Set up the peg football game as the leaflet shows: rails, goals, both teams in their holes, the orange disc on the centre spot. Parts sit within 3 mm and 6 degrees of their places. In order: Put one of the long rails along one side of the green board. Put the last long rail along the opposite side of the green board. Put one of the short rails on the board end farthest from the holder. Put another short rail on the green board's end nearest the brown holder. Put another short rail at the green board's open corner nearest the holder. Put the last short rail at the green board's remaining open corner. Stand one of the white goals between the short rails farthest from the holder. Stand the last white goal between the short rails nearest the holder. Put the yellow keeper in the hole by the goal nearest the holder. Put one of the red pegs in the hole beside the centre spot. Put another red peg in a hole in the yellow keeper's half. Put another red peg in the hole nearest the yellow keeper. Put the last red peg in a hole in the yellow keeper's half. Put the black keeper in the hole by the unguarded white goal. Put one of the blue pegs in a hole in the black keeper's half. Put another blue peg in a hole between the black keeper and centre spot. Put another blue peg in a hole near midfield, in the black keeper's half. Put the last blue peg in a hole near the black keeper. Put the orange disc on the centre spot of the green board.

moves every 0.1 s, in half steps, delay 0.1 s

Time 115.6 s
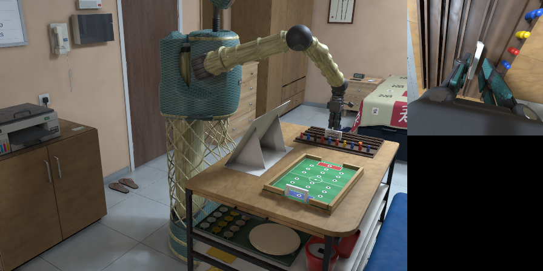C520 R682660734500600500442500419027e605535670

R500520500
R500536500
R500540500
R500534500
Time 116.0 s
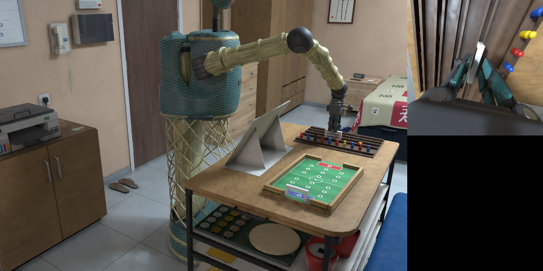C520 R682667733500600500442500419027e606539671

R499522502
hold
R500500500
R500500500501500498473
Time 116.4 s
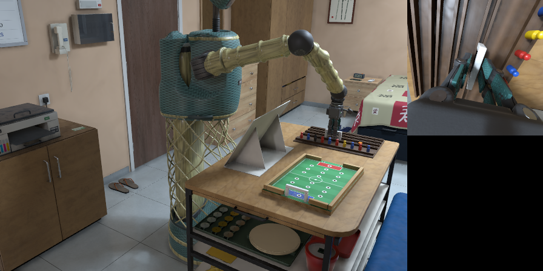C520 R682669734500600500442500419027e607541671

hold
hold
hold
R500496500
